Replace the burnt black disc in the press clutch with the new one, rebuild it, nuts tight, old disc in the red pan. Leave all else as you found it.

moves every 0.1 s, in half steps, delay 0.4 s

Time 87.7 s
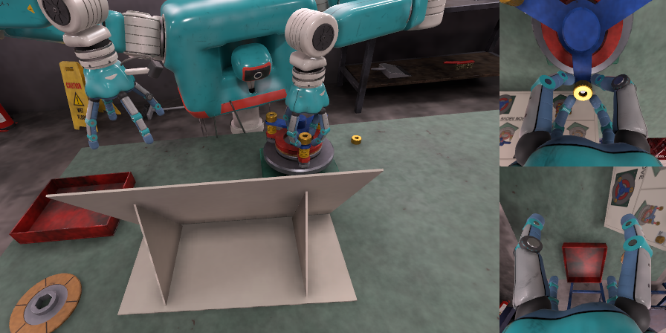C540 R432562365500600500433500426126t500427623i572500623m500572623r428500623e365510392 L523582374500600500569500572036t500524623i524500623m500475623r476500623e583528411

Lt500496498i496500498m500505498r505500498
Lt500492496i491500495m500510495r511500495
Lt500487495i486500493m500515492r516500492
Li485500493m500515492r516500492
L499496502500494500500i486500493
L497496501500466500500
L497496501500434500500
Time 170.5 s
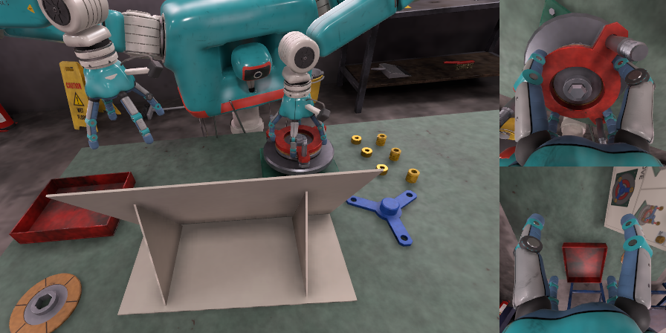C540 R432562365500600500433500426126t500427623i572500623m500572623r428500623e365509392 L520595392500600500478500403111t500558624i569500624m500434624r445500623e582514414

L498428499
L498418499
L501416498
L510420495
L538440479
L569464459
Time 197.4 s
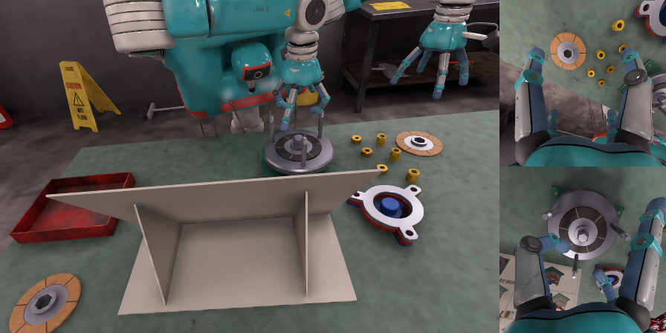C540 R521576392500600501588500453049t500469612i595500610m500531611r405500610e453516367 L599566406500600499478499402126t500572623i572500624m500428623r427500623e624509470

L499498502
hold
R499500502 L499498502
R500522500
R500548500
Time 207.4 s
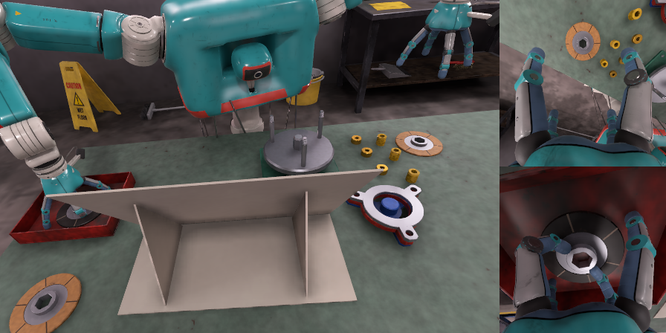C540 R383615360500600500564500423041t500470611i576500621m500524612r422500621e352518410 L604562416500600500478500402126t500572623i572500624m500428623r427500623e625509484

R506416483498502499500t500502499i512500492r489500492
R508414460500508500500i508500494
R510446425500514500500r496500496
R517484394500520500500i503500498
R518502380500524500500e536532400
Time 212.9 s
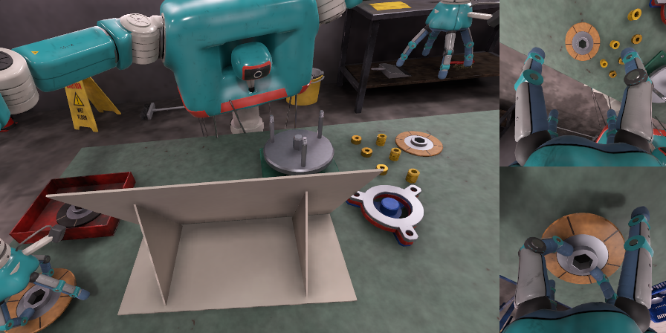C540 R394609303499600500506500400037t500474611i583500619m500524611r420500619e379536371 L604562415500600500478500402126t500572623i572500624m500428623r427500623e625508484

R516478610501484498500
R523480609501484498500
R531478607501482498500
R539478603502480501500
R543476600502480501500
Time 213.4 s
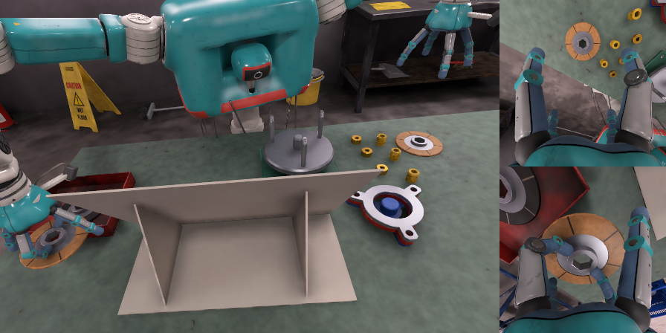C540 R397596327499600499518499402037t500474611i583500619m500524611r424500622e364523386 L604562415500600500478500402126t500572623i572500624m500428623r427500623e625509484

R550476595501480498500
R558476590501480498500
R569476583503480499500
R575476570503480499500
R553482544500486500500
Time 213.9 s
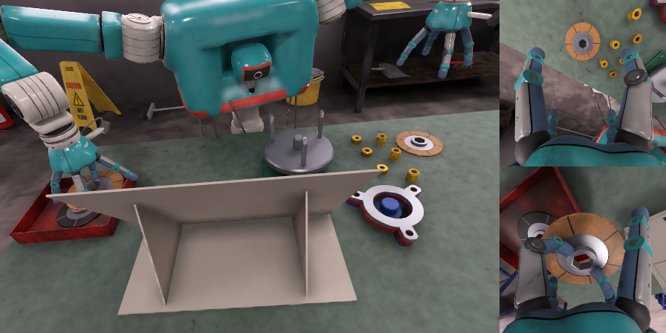C540 R407591355499600499535499406037t500474611i583500619m500524611r425500622e355518401 L604562415500600500478500402126t500572623i572500624m500428623r427500623e625509484

R527490521500494500500
R514494511501496498500
R514494508
R515492509502496501500
R515492509
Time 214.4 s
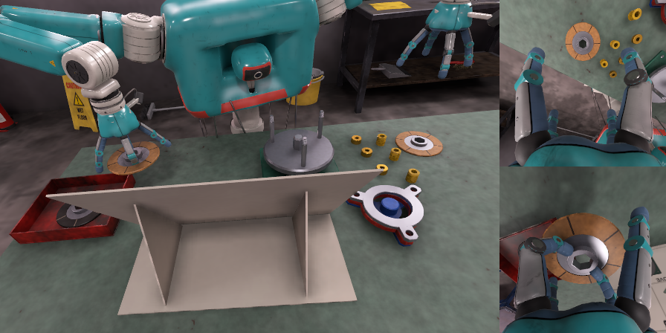C540 R423586372500600499549499413037t500474611i583500619m500524611r425500622e357517399 L604562415500600500478500402126t500572623i572500624m500428623r427500623e625509484

R514494508500496500500
R514494508500496500500e506522483
R515492509500496500500e501542479
R514494511500496500500e502554478
R517492510500496500500e506558474
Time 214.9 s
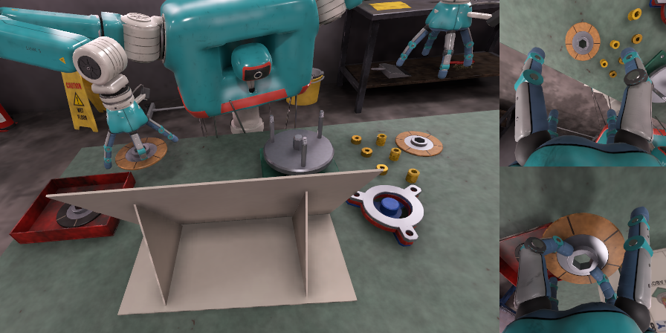C540 R427586375499600500552500415037t500474611i583500619m500524611r425500622e359517396 L604562415500600500478500402126t500572623i572500624m500428623r427500623e625509484

R515492509500496500500e509568473
R520492510498496499500e516592465
R534488513498494499500e546628446
R548486517500490500500e575634433
R555484517500488500500e589592437
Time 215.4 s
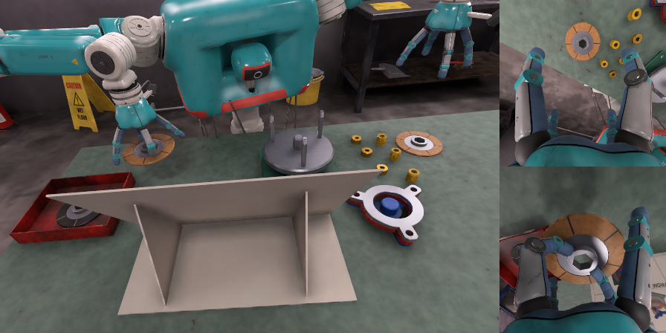C540 R432585377499600500555501417037t500474611i583500619m500524611r425500622e360528390 L604562415500600500478500402126t500572623i572500624m500428623r427500623e625509484

R569482518500486500500e589528437
R588478520498484499500e598474433
R603476519500480500500e607446434
R608476518500480500500e613436444
R607478515500480500500e609430458
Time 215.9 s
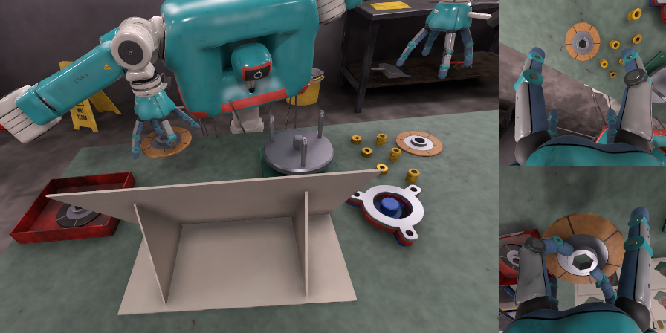C540 R443582381500600500562500422037t500474611i583500619m500524611r425500622e374556376 L604562415500600500478500402126t500572623i572500624m500428623r427500623e625509484

R607478513501482498500e603424473
R607480513499482497500e607442485
R608484514499482497500e607470492
R609490516501484498500
R608494518501484498500
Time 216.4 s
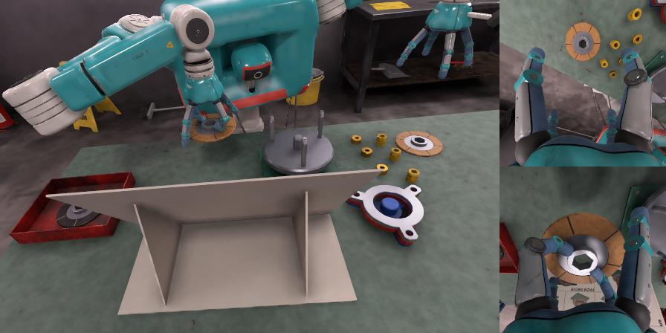C540 R472577385499600500575501434037t500474611i583500619m500524611r425500622e404543360 L604562415500600500478500402126t500572623i572500624m500428623r427500623e625509484

R608496518498486499500
R608496518498488499500
R595504517499490497500
R573516514499492497500
R544516508501494498500
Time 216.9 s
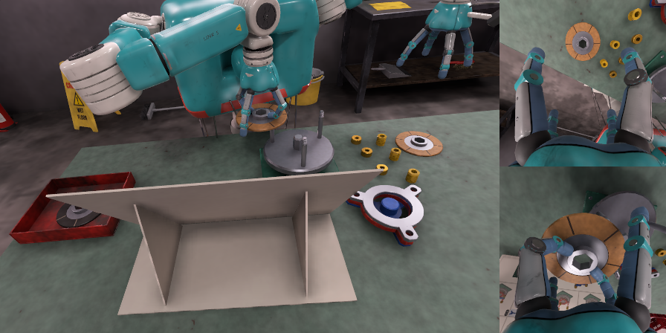C540 R502575389500600500585501447037t500474611i583500619m500524611r425500622e434535358 L604562415500600500478500402126t500572623i572500624m500428623r427500623e625509484

R519506504
hold
hold
R498520503498502499500
R498546503
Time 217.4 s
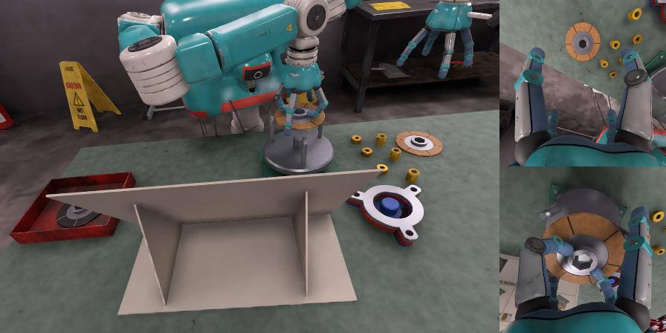C540 R522578392500600500589500454037t500474611i583500619m500524611r425500622e455535364 L604562415500600500478500402126t500572623i572500624m500428623r427500623e625509484

R498556503
R499550502
R499542502500502500500
R499532502
R499528502
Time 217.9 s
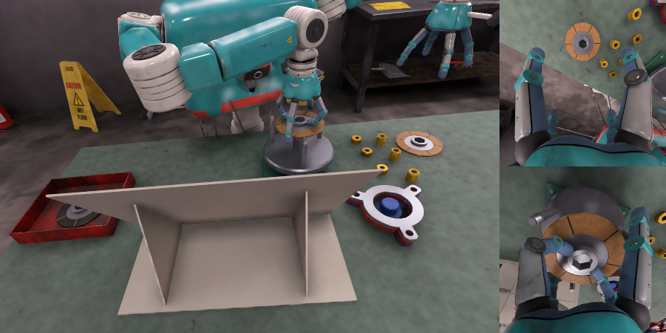C540 R522585392500600499588500453037t500474611i583500619m500524611r425500622e455538364 L604562415500600500478500402126t500572623i572500624m500428623r427500623e625509484

R499528502
R499528502
R499524502
R499512502
R499502502
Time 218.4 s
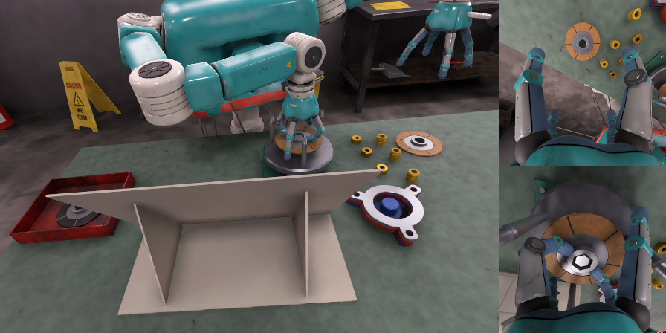C540 R522596392500600500588500452037t500474611i583500619m500524611r425500622e455545364 L604562415500600500478500402126t500572623i572500624m500428623r427500623e625509484

hold
hold
R499502502t500506498m500491496r501500500 L487508478
Rt500502499m500497499 L472522453
R498502499t500499500m500501500r501500500 L460534430
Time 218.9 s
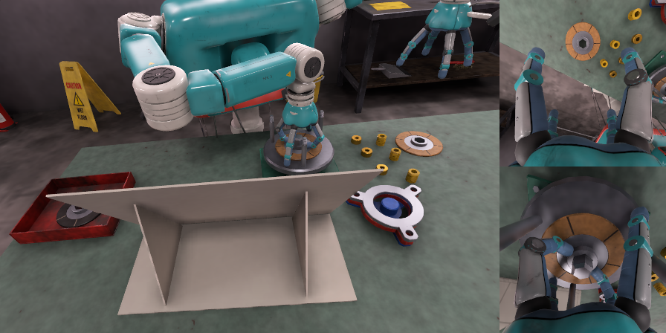C540 R522601392500600499588499452037t500474611i583500619m500524611r424500622e455548365 L604562415500600500478500402126t500572623i572500624m500428623r427500623e625509484

Rt500498500m500502500r501500501 L452540417
R497496501t500497499m500503499 L448544411
R497486501t500496500m500504499 L447544410e471510396
R500460500t500495502i506500496m500507502r490500494 L447544410e463512399
R500432500501500498500i509500493r485500491 L447542410
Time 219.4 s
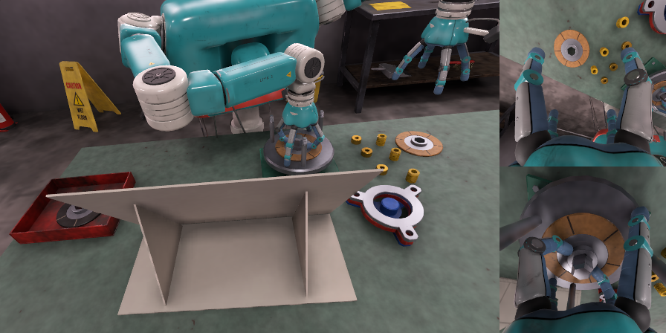C540 R522601392500600499588499452040t500473612i583500619m500526612r423500621e455548365 L598567404500600500478500402126t500572623i572500624m500428623r427500623e625509473

R499410502i509500493r485500490 L446544412
R497398501i506500495m500501501r489500492e503440499 L447544410
R481400496i506500495r493500494e489438496 L448544411
R460410490e463436487 L447544413
R431438479i505500495e432444481 L446544414
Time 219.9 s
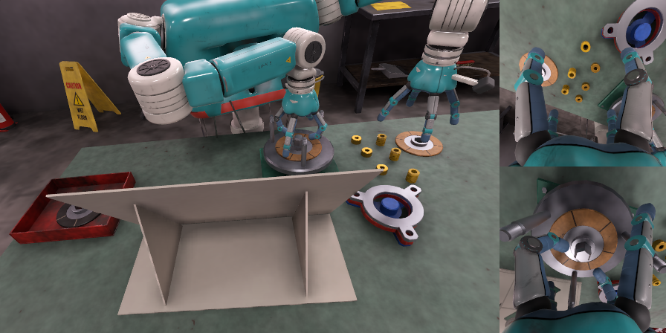C540 R521591392501600499588499452052t500467613i589500615m500533613r413500616e455544364 L583580378500600501478501402126t500572623i572500624m500428623r427500623e616512444

R409468473i505500495e408468475 L451544419
R399484470i503500497e399494477 L463542438
R399486470i503500497 L477534461
R398488472r499500500 L489520484
R398488472
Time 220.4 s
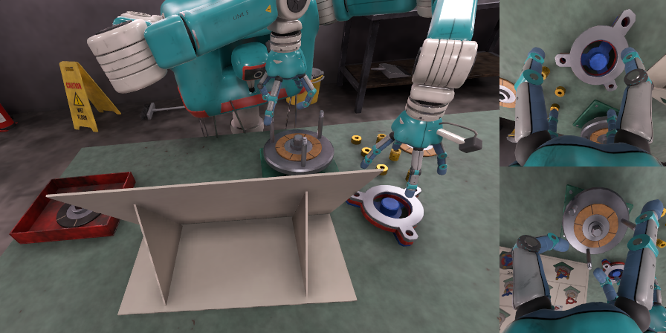C540 R510569389501600499588499452053t500467613i592500612m500533614r405500609e446528362 L569594354500600501478501402126t500572623i572500624m500428623r427500623e597523420

R398488472
R399488470
R400488468
R399488470
R398488472
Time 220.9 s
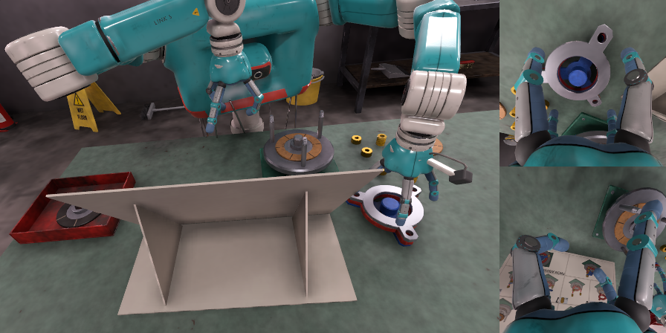C540 R482566380501600499588499452053t500467613i592500612m500533614r403500608e417527358 L565600346500600501478500402126t500572623i572500624m500428623r427500623e586531413

R398488472
R399488470
R404488470
R418488474
R436490483
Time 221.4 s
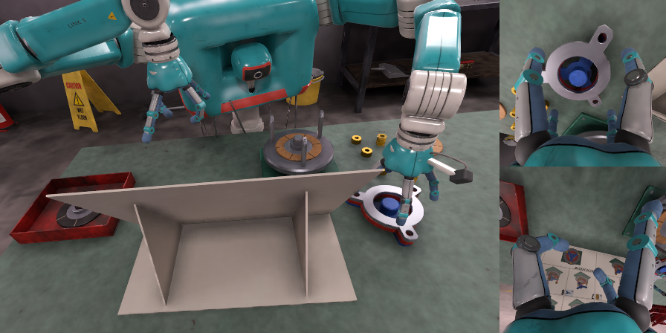C540 R454564372501600499588499452053t500467613i592500612m500533614r404500608e386527368 L565600346500600500478500402126t500572623i572500624m500428623r427500623e587531413

R464494490
hold
hold
hold
hold
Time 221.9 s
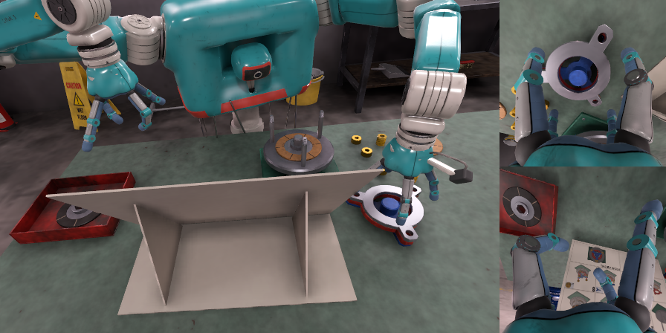C540 R432562365501600499588499452053t500467613i592500612m500533614r404500608e365523386 L565600346500600500478500402126t500572623i572500624m500428623r427500623e587531413

hold
hold
R501498503
hold
hold
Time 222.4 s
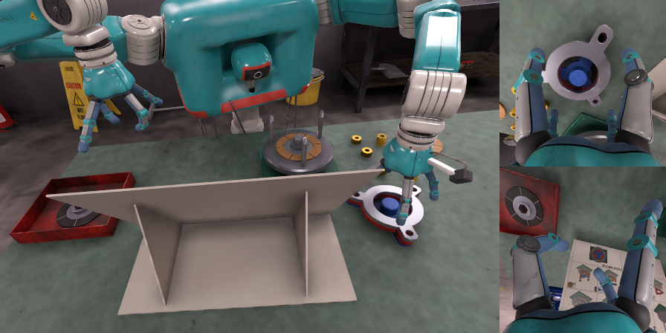C540 R432562365500600499588499452053t500467613i592500612m500533614r404500608e364522387 L565600346500600500478500402126t500572623i572500624m500428623r427500623e587531413

hold
L500522500
L500546500498500499500
L499550502
L499536502
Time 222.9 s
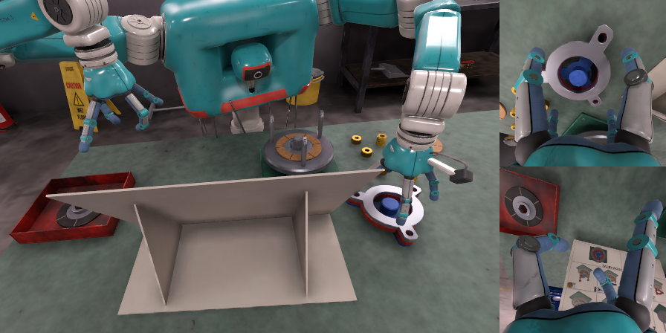C540 R432562365500600499588499452053t500467613i592500612m500533614r404500608e364522387 L565600346500600500478500402126t500572623i572500624m500428623r427500623e587531413

L499518502
hold
hold
hold
Lt500495500i495500500m500506500r505500500
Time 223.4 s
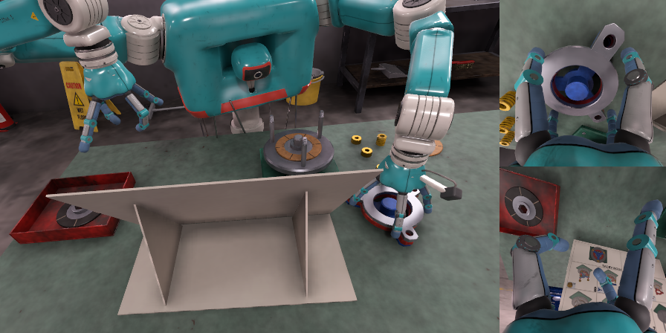C540 R432562365500600499588499452053t500467613i592500612m500533614r404500608e364522387 L565610346500600500478500402126t500572623i572500624m500428623r427500623e586536412

hold
Lt500495500i498500500m500505500
Lt500496500i503500500m500499500r503500499
Lt500497500r504500500
Lt500498500i501500500r504500500
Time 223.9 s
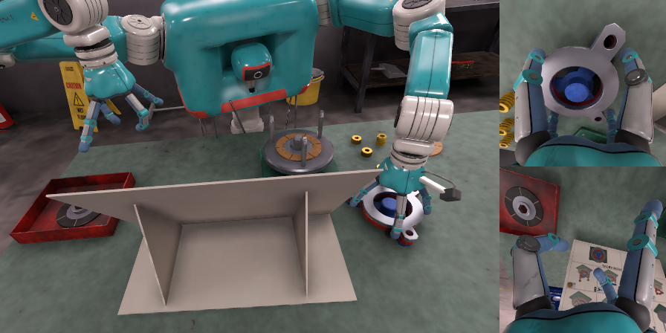C540 R432562365500600499588499452053t500467613i592500612m500533614r404500608e364522387 L565610346500600500478500402126t500570623i570500624m500431623r430500624e586537412

Lt500498500r504500500
Lt500498500r504500500
Lt500498500r504500500
Lr504500500
Lt500499500r504500500
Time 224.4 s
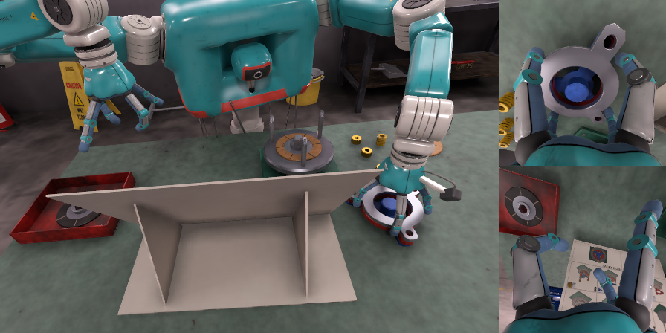C540 R432562365500600499588499452053t500467613i592500612m500533614r404500608e364522387 L565610346500600500478500402121t500564623i572500623m500430623r436500623e586537412

L499498502t500499500r504500500
Lt500504500r504500500
Lr504500500
Lt500503500m500502501r500500499
Lt500495501i492500503m500509503r507500501
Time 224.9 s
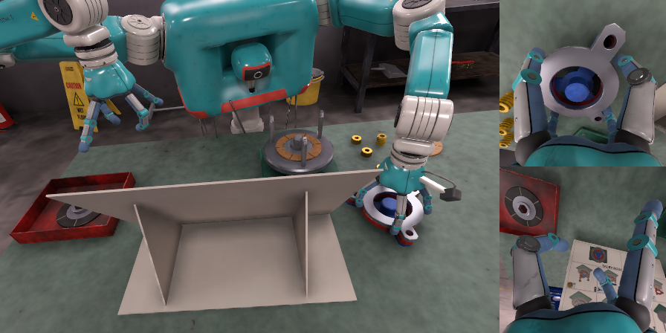C540 R432562365500600499588499452053t500467613i592500612m500533614r404500608e364522387 L565610346500600500478500402118t500561623i572500623m500430623r442500623e586537412

Lt500488502i482500505m500519504r516500501
Lt500482501i472500505m500528504r526500499
Lt500485500i471500504m500529503r527500498
Lt500487500
Lm500529503r527500498
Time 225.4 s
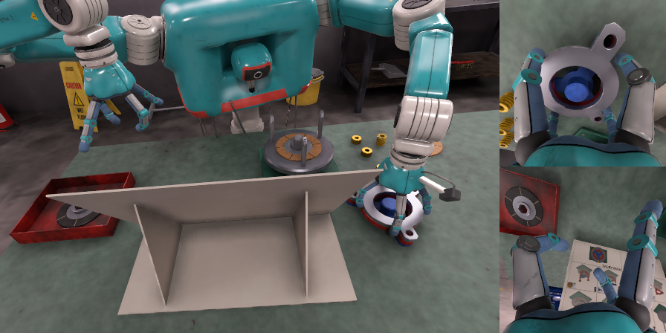C540 R432562365500600499588499452053t500467613i592500612m500533614r404500608e364522387 L565611346500600500478500402117t500562624i571500624m500432624r444500623e586537412

hold
hold
L499472502
L498446503
L494416510
L490398524
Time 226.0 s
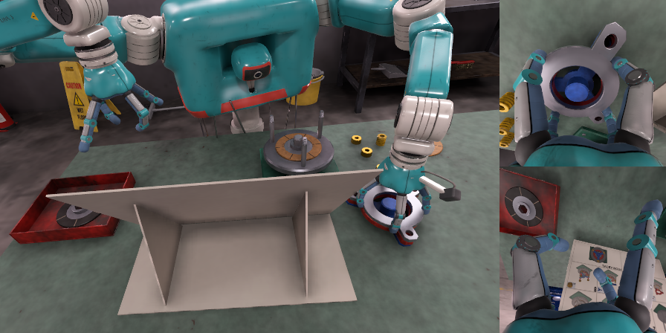C540 R432562365500600499588499452053t500467613i592500612m500533614r404500608e364522387 L565610346500600500478500402111t500557624i569500624m500433624r445500623e586537412

L487394534
L481400540
L473412549
L462424559
L450448568
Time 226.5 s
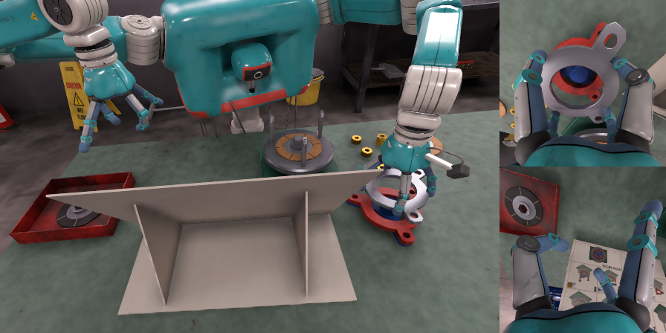C540 R432562365500600499588500452053t500467613i592500612m500533614r404500608e364522387 L564596348500600499478499402111t500557624i569500624m500434624r445500623e589528414

L440472573e505460519
L433488574
L427492571
L420494567
L417494560
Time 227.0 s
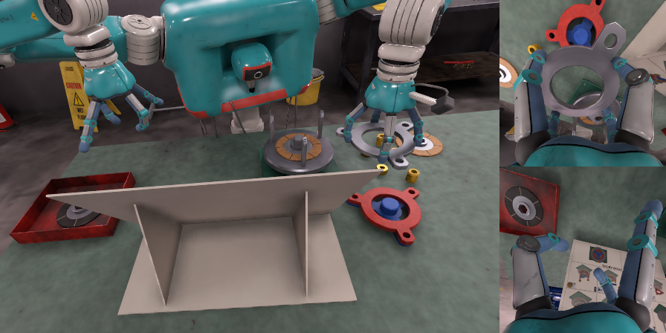C540 R432562365500600499588500452053t500467613i592500612m500533614r404500608e364522387 L555576362500600499478499402111t500557624i569500624m500434624r445500623e595513422

L417494557
L419494557
L435504547i472499505m499528503r527499498
L454512533i472499505m499528503r527499498
L477508519i472499505m499528503r527499498
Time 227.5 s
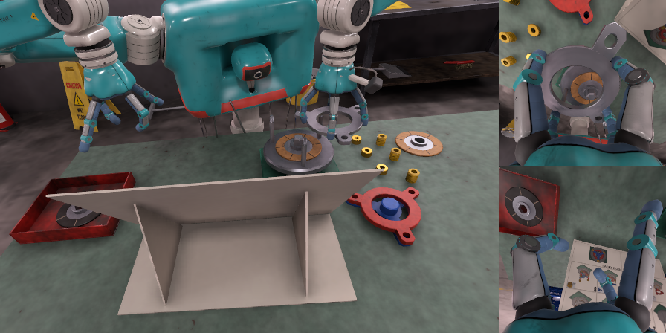C540 R432562365500600499588500452053t500467613i592500612m500533614r404500608e364522387 L535575381500600499478499402111t500557624i569500624m500434624r445500623e591506422

Li472499505m499528503r527499498
Li472499505m499528503r527499498
Li472499504m499528503r527499498
L500496500501500498500i472499504m499528503r527499498
L501504503i472499504m499528503r527499498
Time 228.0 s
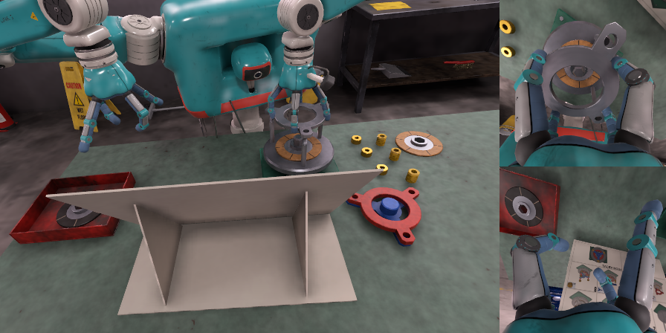C540 R432562365500600499588500452053t500467613i592500612m500533614r404500608e364522387 L520577391500600499478499402111t500557624i569500624m500434624r445500623e583504419

L500514504501502498500i473499504m499528503r527499498
L500518504i473499504m499528503r527499498
L499522502i473498504m499528503r527499498
L499534502i473498504m498528503r527499498
L499546502i473498504m498528503r527499498
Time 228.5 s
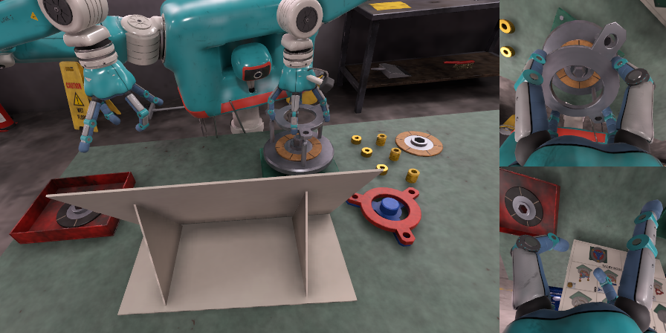C540 R432562365500600499588499452053t500467613i592500612m500533614r404500608e364522387 L520579391500600500478500402111t500557624i569500624m500434624r445500623e583505418

L501552503i473498505m498528503r527499498
L499550502i473498505m498528503r527498498e494528487
L499542502i473498505m498527503r527498498e495522490
L501528503i472498504m498527503r527498498e497516493
L499512502i472498504m498527503r527498498e499506497
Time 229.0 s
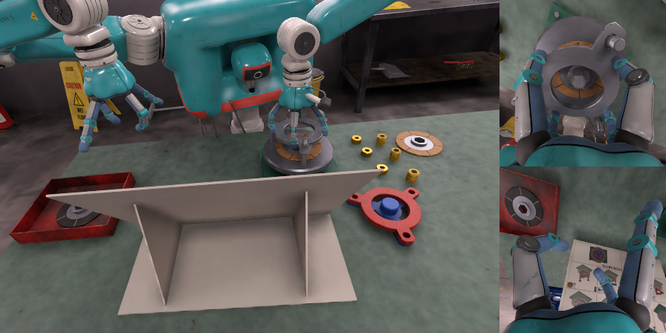C540 R432562365500600499588499452053t500467613i592500612m500533614r404500608e364522387 L520590391501600500477500403111t500557624i569500624m500434624r445500623e582510416

Li472498504m498527503r527498498e498500499
Li473498504m498528503r527498498
Li473498504m498528503r527498498
L501502503t500490501i479499504m499521503r520499499
L501500503t500497500i493500502m500507501r507500500
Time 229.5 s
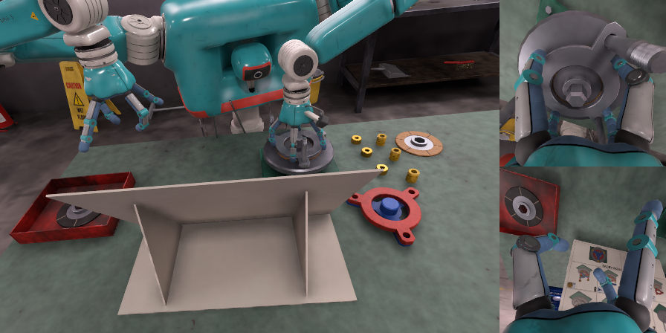C540 R432562365500600499588499452053t500467613i592500612m500533614r404500608e364522387 L520599391500600500478500403111t500557624i569500624m500434624r445500623e581516413

Lt500501500i501500500m500499500r499500500
Lt500502500m500498500r498500500
L499498502t500503501m500497501r497500501
L499492502t500504501r496500501
L499482502t500508499i499500500m500498500r487500500
L499458502t500508499i501500500
L500436500m500500499
L500416500t500503499
L499412502
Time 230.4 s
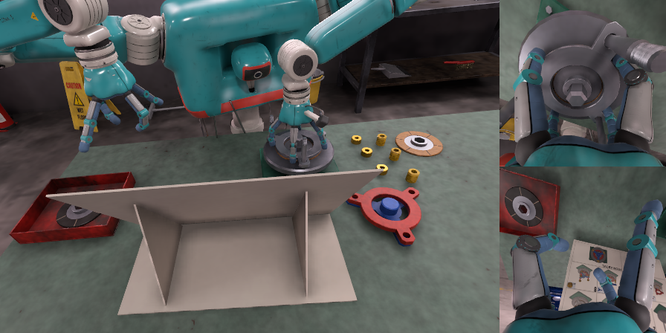C540 R432562365500600499588500452053t500467613i592500612m500533614r404500608e364522387 L520598392501600500478500403120t500563625i571500624m500429624r440500624e581515413

L499444502
L499480502t500501500i498500500
hold
hold
hold
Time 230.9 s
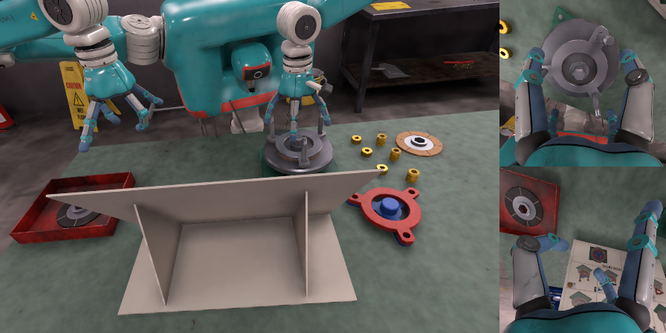C540 R432562365500600499588499452053t500467613i592500612m500533614r404500608e364522387 L520580392501600500477500403126t500570623i573500623m500429623r429500623e583506417

Li504500498r496500498
Lt500501500i512500494m500499500r487500494
Li517500492r484500492
Lt500502500i521500487m500498500r482500490
Lt500501500i515500490m500499500r488500492
Li510500492r491500493
Li505500496r494500495
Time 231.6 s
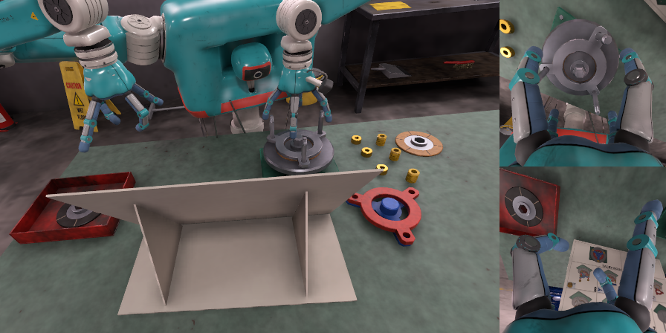C540 R432562365500600499588499452053t500467613i592500612m500533614r404500608e364522387 L520579392501600500477500403126t500571623i577500621m500428623r422500620e583505418

hold
L503494502t500496500m500504500
L523482504t500488500m500512500
L548472510500502500500m500512500e540484531
L579478517499504502500t500490500m500511500e567490547
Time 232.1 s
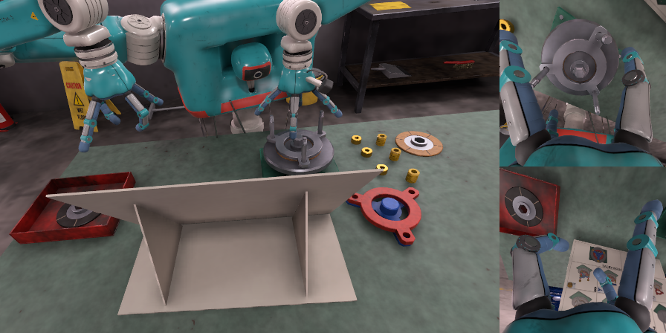C540 R432562365500600499588499452053t500467613i592500612m500533614r404500608e364522387 L520579392501600500477500403126t500573623i596500608m500427623r405500609e583505418

L602488521500506500500t500493500m500511500e585500560
L615494522502508501500t500494500m500511500e587508569
L618498521500508500500t500495500m500511500e582510577
L615498522500508500500t500495499m500511499e575512582
L614500524501510498500t500493499m500511496e566512584
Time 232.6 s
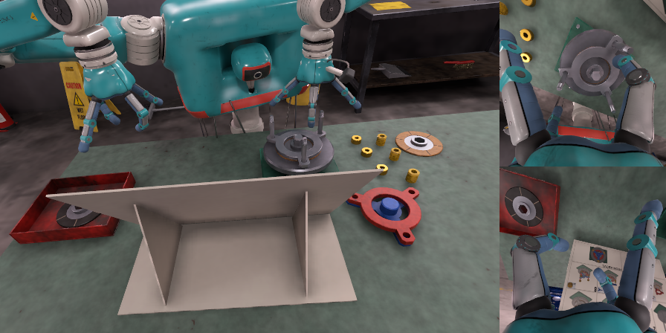C540 R432562365500600499588499452053t500467613i592500612m500533614r404500608e364523387 L533575394500600500475500403105t500559624i597500608m500441623r404500608e592503424

L612508523501510498500t500492500m500512493
L610522522500510500500t500492500m500513489
L604542520500510500500t500492498m500505495
L598558519500508500500t500492495m500504495
L592566518500508500500t500490493
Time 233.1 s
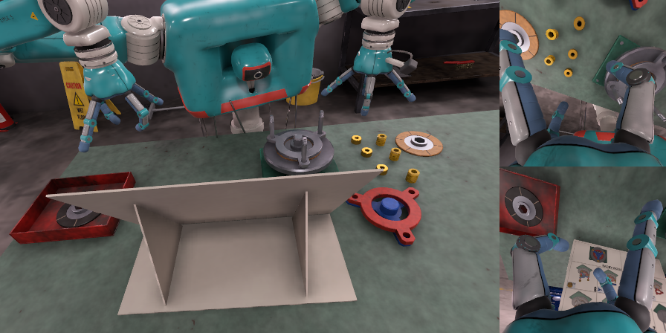C540 R432562365500600499588499452053t500467613i592500612m500533614r404500608e364522387 L565576400500600500467500406078t500550623i597500608m500458621r404500608e614506446

L589568518500508500500t500491492m500500499
L587568517498508499500t500493498i499500501m500505498r501500501e514526534
L581568516499506497500t500502501i499500500m500501499r501500500
L560560513499504497500t500500499r501500500
L537550508500502500500t500498497m500501499
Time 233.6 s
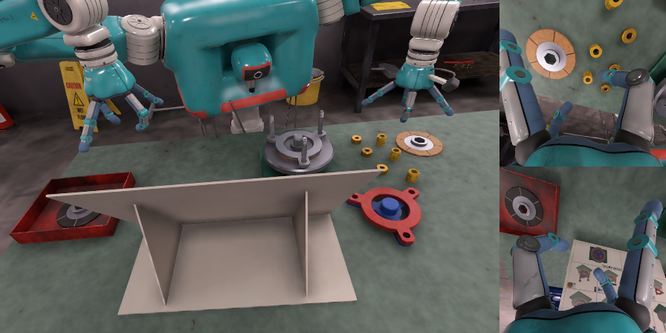C540 R432562365500600499588499452053t500467613i592500612m500533614r404500608e364522387 L592590405500600501459500409054t500536617i597500608m500468612r404500608e625515464

L517526503t500494496i498500502m500507497r501500501
L503506502t500499497i501500500m500499500r500500501
Lm500497501
Li501500499r499500499
L499502502
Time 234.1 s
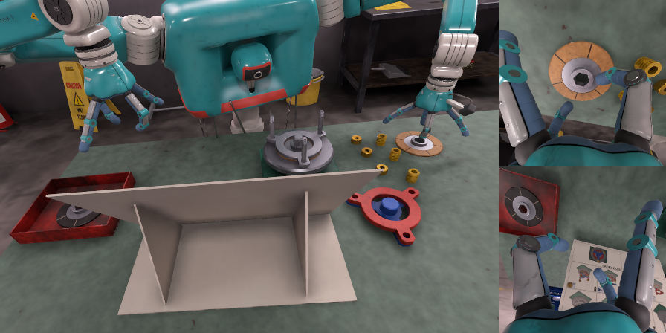C540 R432562365500600499588499452053t500467613i592500612m500533614r404500608e364522387 L609607408500600501456501410048t500532614i595500609m500470611r405500609e628522469

L500520500
L500538500500502500500r497500497
L499542502i502500498r497500497
L499534502497500501500i502500498
L499516502i502500498
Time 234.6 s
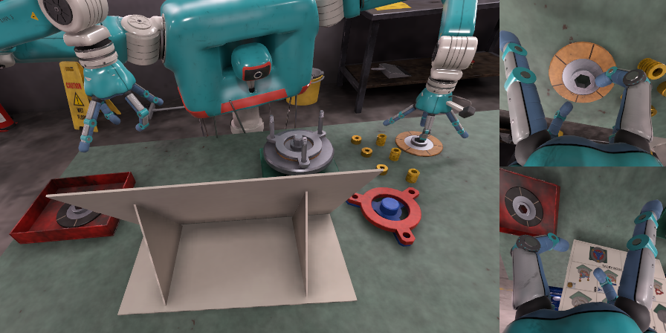C540 R432562365500600499588499452053t500467613i592500612m500533614r404500608e364522387 L609608408500600500456501410049t500531611i594500610m500469611r406500611e628523469

Li502500498
L499500502i504500496m500500501
Lt500500501
Lt500497500m500505500
Lt500496500
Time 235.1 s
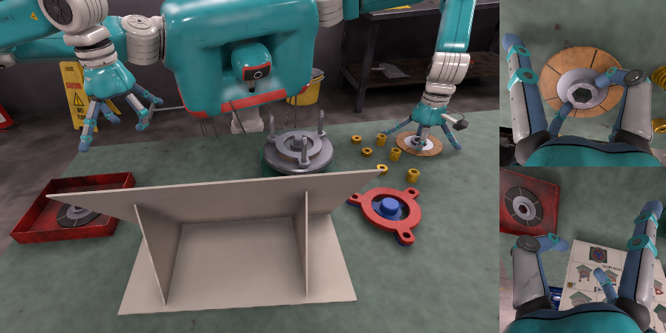C540 R432562365500600499588499452053t500467613i592500612m500533614r404500608e364522387 L609616408500600499455499411049t500531611i592500612m500469611r407500611e629527467

hold
Lm500505500
Lt500494500
Lm500499500
Lt500498500m500502500r497500497
Lt500497498i502500498m500507497r498500499
Lt500495497i499500501m500512495r501500501
Lt500494497i497500503m500512495r504500503
